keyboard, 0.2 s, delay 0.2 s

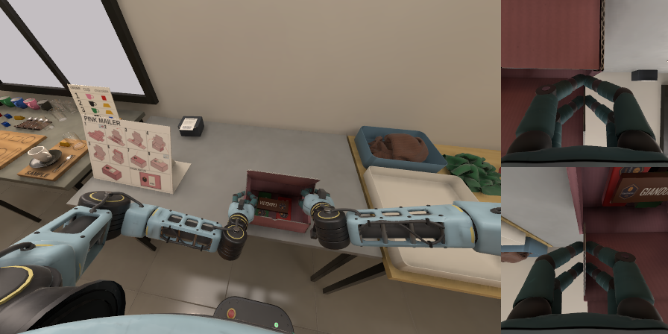R 210 518 322, 14 63 76, -98 -1 19, 0, tips 18 -7 130, 19 7 130, -19 7 130, -19 -7 131. L -16 571 346, 15 47 87, -99 1 16, 0, tips 17 4 128, 19 -5 130, -19 -6 130, -19 6 131. Base. Camera 1481, 0 75 66, 100 0 0

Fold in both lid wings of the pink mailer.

R> z27 thumb 0 -13 1 index 0 13 1 middle 0 13 0 ring 0 -13 0
